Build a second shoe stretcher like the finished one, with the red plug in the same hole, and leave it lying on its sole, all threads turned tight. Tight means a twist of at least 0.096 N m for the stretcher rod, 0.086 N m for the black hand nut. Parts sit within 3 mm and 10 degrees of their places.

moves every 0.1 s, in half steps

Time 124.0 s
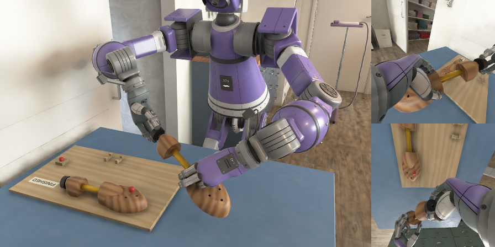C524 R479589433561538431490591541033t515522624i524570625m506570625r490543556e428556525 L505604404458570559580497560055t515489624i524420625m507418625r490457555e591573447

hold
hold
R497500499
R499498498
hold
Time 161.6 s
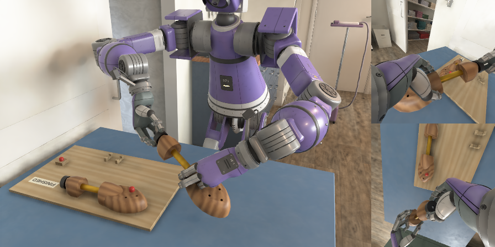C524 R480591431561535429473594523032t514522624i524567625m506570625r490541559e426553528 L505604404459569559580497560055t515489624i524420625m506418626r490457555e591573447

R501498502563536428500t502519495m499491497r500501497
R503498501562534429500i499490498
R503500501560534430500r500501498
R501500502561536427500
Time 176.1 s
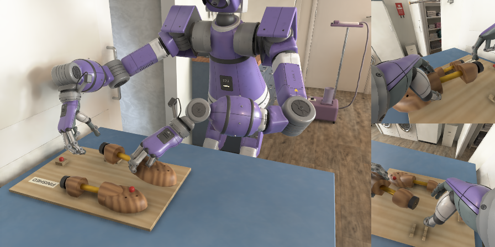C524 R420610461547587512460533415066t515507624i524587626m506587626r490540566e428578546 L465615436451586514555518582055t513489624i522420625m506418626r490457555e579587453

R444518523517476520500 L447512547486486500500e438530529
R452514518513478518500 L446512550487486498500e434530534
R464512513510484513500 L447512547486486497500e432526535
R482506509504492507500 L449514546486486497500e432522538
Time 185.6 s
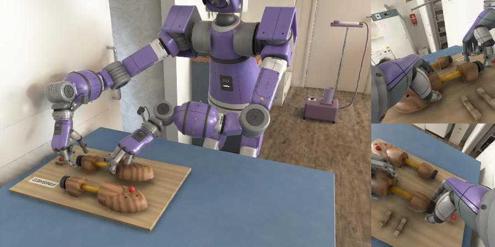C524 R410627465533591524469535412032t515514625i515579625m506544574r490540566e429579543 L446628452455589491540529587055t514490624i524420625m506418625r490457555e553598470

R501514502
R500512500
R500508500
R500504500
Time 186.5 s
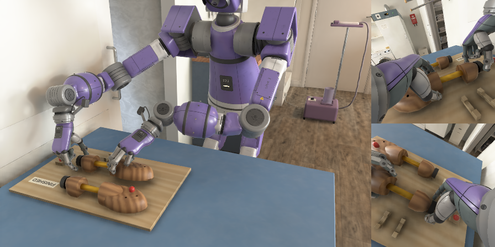C524 R410630465533591523469534411032t515514625i515579625m506544574r490540566e429580544 L446628452455589491540529587055t514490624i524420625m506418625r490457555e553598470

Rt500503500i500498500
Rt500505500i500496500
Rt500504500i500496500
hold
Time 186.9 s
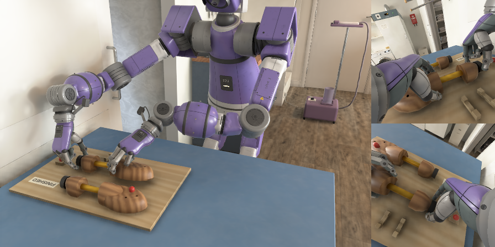C524 R410629465533592523469534411025t515519624i515575625m506544574r490540566e429580544 L446628452455589491540529587055t514490624i524420625m506418625r490457555e553598470

Rt500499500i500496500
Rt500507499i500494499
Rt502522495i503480495m500500498r500500498
Rt504536487i505468488m500500497r500500497
Rt504538485i505465485m500500497
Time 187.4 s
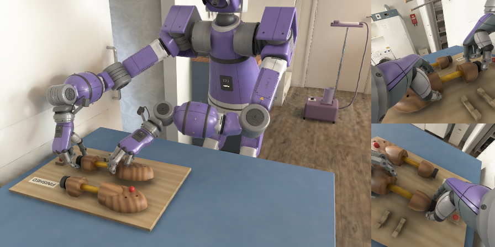C524 R410629465533592523468534411020t516523624i518571625m506544572r490540564e429580544 L446628452455589491540529587055t514490624i524420625m506418625r490457555e553598470

Rt503537485i503463484m500500497r500500497
R503500501m500500497r500500497
R500504500t503536486m500500497
R500506500496500500500m500500497r500501497
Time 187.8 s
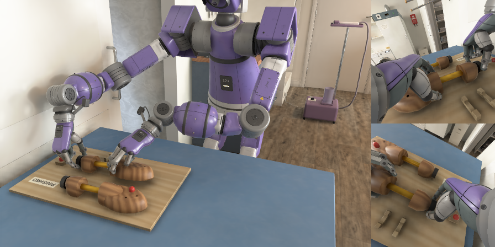C524 R410630465533592523469534411019t515524624i516571625m506544568r490540561e429580544 L446628452455589491540529587055t514490624i524420625m506418625r490457555e553598470

R501506502490500504500
R500506504484500508500t504537485i505464485m500500497r500501497
R501506506478500509500
R501506506471502511500
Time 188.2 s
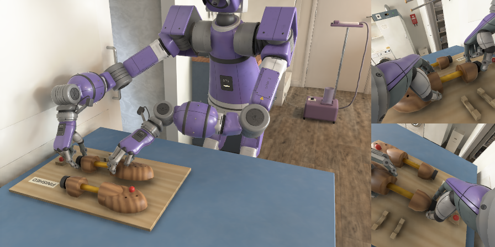C524 R410630465529595513468522408019t515523624i515571625m506544565r490541557e429582551 L446628452455589491540529587055t514490624i524420625m506418625r490457555e553598470

R501506506470502512500m500501498r500501499
R503506508468502513500e502510567
R503506508465502512500
R501506509464502513500
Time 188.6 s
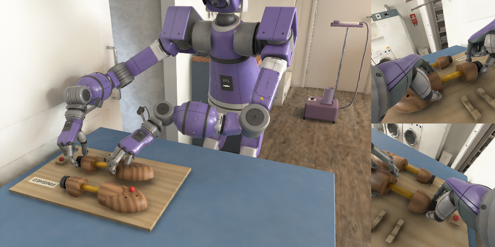C524 R411630465521598493466500406019t515523624i515571625m506545563r490542556e429585565 L446628452455589491540529587055t514490624i524420625m506418626r490457555e553598470

R503506508465502512500
R503508508468502513500
R501508506470502512500
R501506506475502509500
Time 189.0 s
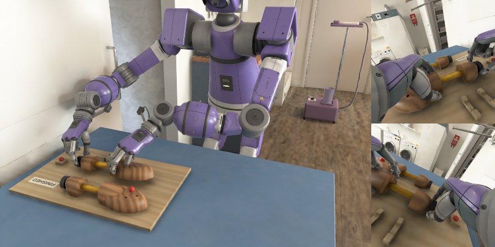C524 R411630466512594468466474410019t515524624i515571625m506545563r490542556e432587576 L446628452455589491540529587055t514490624i524420625m506418626r490457555e553598470

R500506504481502507500
R500500500500500500500
R500500500
hold
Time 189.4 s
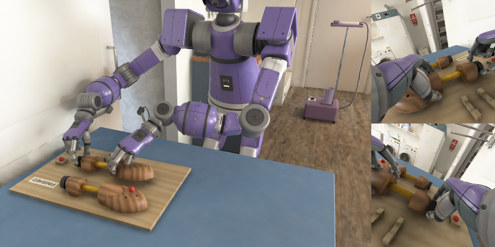C524 R411630466511593464467469411019t515524624i515571625m506545563r490542556e432588576 L446628452455589491540529587055t514490624i524420625m506418626r490457555e553598470

hold
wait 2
Re517522497
Re531542493
Re535546488
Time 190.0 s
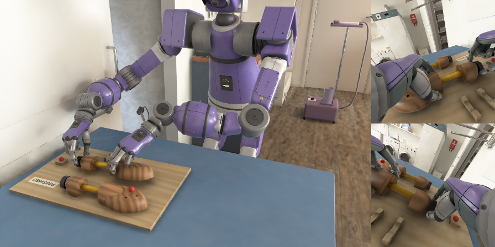C524 R411630466511593464467469411019t515524624i515571625m506545563r490542556e436592575 L445628452455589491540529587055t514490624i524420625m506418626r490457555e553598470

Re537544484
Re531534485
hold
hold
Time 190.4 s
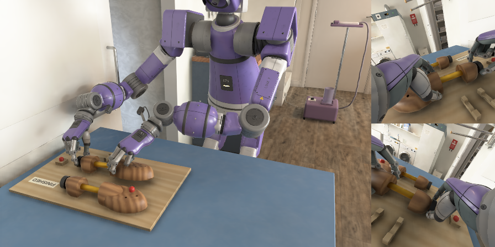C524 R411630466511593464467469411019t515524624i515571625m506545563r490542556e441599573 L446628452455589491540529587055t514490624i524420625m506418626r490457555e553598470

hold
Rt502522494i503479494
Rt500502500i500498500
Rt500499500i500501500
Rt500499500i500501500
Rt500499500i500501500
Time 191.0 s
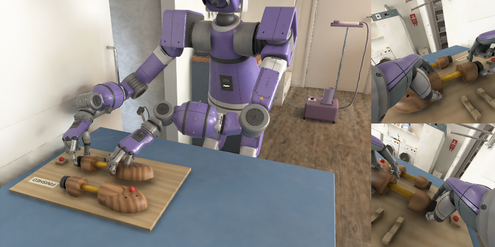C524 R411630466510593464466469411023t515521624i515573625m506545563r490542556e441599573 L446628452455589491540529587055t514490624i524420625m506418626r490457555e553598470

Rt500498500i500502500
Rt500493499i500507500m500499504r500499503
Rm500500506r500499505
Rt500496500i500503500m500500506r500498506
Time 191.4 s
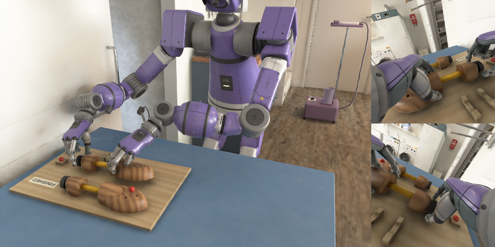C524 R411630466510593464466469411032t515515624i515579625m506544568r490541560e441599573 L446628452455589491540529587055t514490624i524420625m506418626r490457555e553598470

Rt500500501i500499500m500500506r500499506
Rm500499505 L500498500503500501500
Rm500499504r500500503 L500500500507500500500
R500500500499500503500m500500502 L501500497511500498500
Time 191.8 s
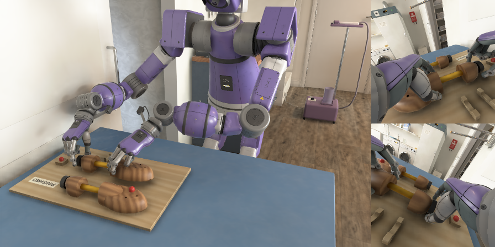C524 R411630466510593464466469411030t515515625i515578625m506543573r490540565e441599573 L446628453455589495540526588055t514490624i524420625m506418625r490457555e553598470

R500498500500500504500 L501502497515500498500
R502498499500500504500 L501504497521498499500
R502500499499500506500 L500504496522498498500
L500504496521500499500
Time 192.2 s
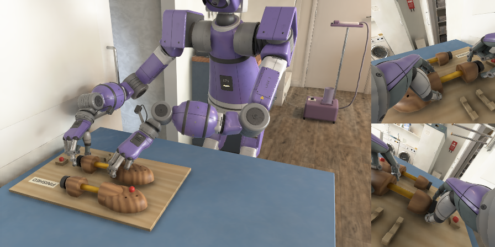C524 R411630465507593464468468411031t515515625i515578625m506544574r490540566e442599573 L445630452457590507540512591055t514490624i524420625m506418626r490457555e552597469

R500500500500502504500 L501504497518500498500
L502502499513500499500
L502500499
hold
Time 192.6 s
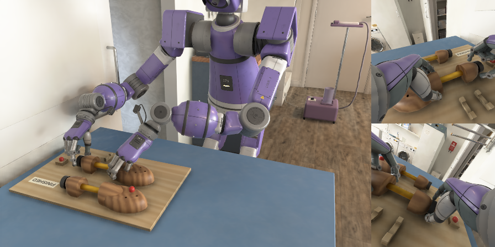C524 R411630465505593464467467411031t515515625i515578625m506544574r490540566e442599573 L446630452458589514540504591055t514490624i524420625m506418626r490457555e552596469

hold
R501496502t500501500i500499500
R502494503t501507499i501494500
R502496503501502502500t500502500i500498500
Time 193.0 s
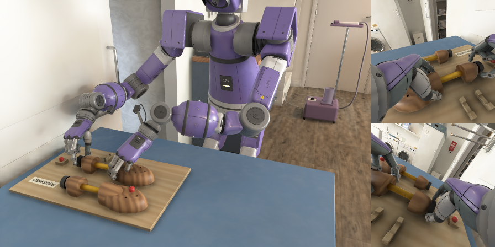C524 R411629466505593464467468411026t515519624i515575625m506544574r490540566e442599574 L446630452458590514540504592055t514490624i524420625m506418626r490457555e552596469

Rt500505500i500495500
R500500500t500504500i500496500
hold
Rt500501500i500499500
Rt501516497i502485497m500500499r500500499
Rt502530490i504471490m500500497r500500497
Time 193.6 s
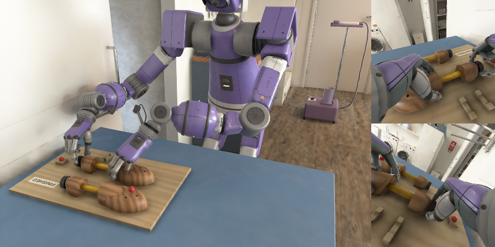C524 R411629466504593464467468411020t515522624i515571625m506544573r490540565e442600574 L446630452458590514540504592055t514490624i524420625m506418626r490457555e552596469

Rt504538485i506463485
R499500498508500497500m500500497r500500497
R498502497519500493500t504538485i506463484m500500497r500500497
R497504495526500489500m500500497
